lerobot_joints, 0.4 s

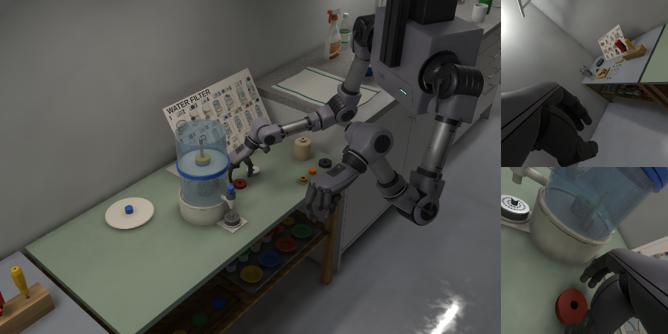R joints 0 16 82 17 -45 -3, 475 -384 45, 0 0 -100, 100 -1 0, 64, tips 15 7 124, 24 86 126, 5 86 125, -11 40 66, -27 37 59. L joints 17 15 133 0 -98 0, 495 360 437, 25 26 -93, -97 -1 -26, 24, tips 15 -27 124, 22 -67 126, 5 -66 125, -11 -40 66, -27 -38 59. Torso joints 561. Base. Camera 945 1213 1245, -25 -78 -57, -95 33 -3
{"right_j1.pos": 0.2, "right_j2.pos": 15.6, "right_j3.pos": 81.7, "right_j4.pos": 17.2, "right_j5.pos": -45.2, "right_j6.pos": -2.5, "right_grip.pos": 67, "right_thumb_x.pos": 15.1, "right_thumb_y.pos": 6.9, "right_thumb_z.pos": 124.1, "right_index_x.pos": 24.0, "right_index_y.pos": 86.0, "right_index_z.pos": 125.8, "right_middle_x.pos": 5.0, "right_middle_y.pos": 86.0, "right_middle_z.pos": 125.4, "right_ring_x.pos": -11.3, "right_ring_y.pos": 40.3, "right_ring_z.pos": 66.0, "right_little_x.pos": -27.0, "right_little_y.pos": 37.4, "right_little_z.pos": 59.2, "left_j1.pos": 16.9, "left_j2.pos": 14.9, "left_j3.pos": 133.0, "left_j4.pos": 0.0, "left_j5.pos": -97.8, "left_j6.pos": -0.1, "left_grip.pos": 25, "left_thumb_x.pos": 15.0, "left_thumb_y.pos": -26.9, "left_thumb_z.pos": 124.5, "left_index_x.pos": 22.2, "left_index_y.pos": -66.6, "left_index_z.pos": 125.8, "left_middle_x.pos": 5.0, "left_middle_y.pos": -66.1, "left_middle_z.pos": 125.2, "left_ring_x.pos": -11.3, "left_ring_y.pos": -40.3, "left_ring_z.pos": 65.9, "left_little_x.pos": -27.1, "left_little_y.pos": -37.8, "left_little_z.pos": 59.4, "t1.pos": 560.8, "forward.pos": 0.0, "left.pos": 0.0, "turn_left.pos": 0.0}

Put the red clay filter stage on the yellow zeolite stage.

{"right_j1.pos": 1.8, "right_j2.pos": 14.6, "right_j3.pos": 76.1, "right_j4.pos": 17.7, "right_j5.pos": -41.3, "right_j6.pos": -4.6, "right_grip.pos": 67, "right_thumb_x.pos": 15.2, "right_thumb_y.pos": 6.5, "right_thumb_z.pos": 124.0, "right_index_x.pos": 24.0, "right_index_y.pos": 86.7, "right_index_z.pos": 125.8, "right_middle_x.pos": 5.0, "right_middle_y.pos": 85.9, "right_middle_z.pos": 125.4, "right_ring_x.pos": -11.5, "right_ring_y.pos": 40.3, "right_ring_z.pos": 65.6, "right_little_x.pos": -27.0, "right_little_y.pos": 37.5, "right_little_z.pos": 59.1, "left_j1.pos": 16.9, "left_j2.pos": 14.9, "left_j3.pos": 133.0, "left_j4.pos": -0.1, "left_j5.pos": -97.8, "left_j6.pos": -0.1, "left_grip.pos": 26, "left_thumb_x.pos": 15.1, "left_thumb_y.pos": -27.0, "left_thumb_z.pos": 124.5, "left_index_x.pos": 22.3, "left_index_y.pos": -66.7, "left_index_z.pos": 125.8, "left_middle_x.pos": 5.0, "left_middle_y.pos": -66.2, "left_middle_z.pos": 125.1, "left_ring_x.pos": -11.4, "left_ring_y.pos": -40.5, "left_ring_z.pos": 65.5, "left_little_x.pos": -27.3, "left_little_y.pos": -37.7, "left_little_z.pos": 59.5, "t1.pos": 560.9, "forward.pos": 0.1, "left.pos": 0.1, "turn_left.pos": 0.0}
